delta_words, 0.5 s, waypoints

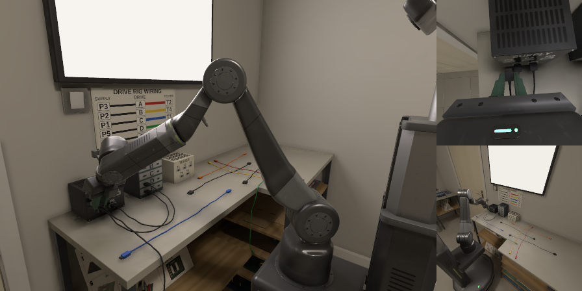R -380 387 723, -41 86 29, 58 0 81, 19. Base. Camera 459, 0 25 97, 100 -2 0

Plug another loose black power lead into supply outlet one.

R right 1 away 2 close 19 B500500500
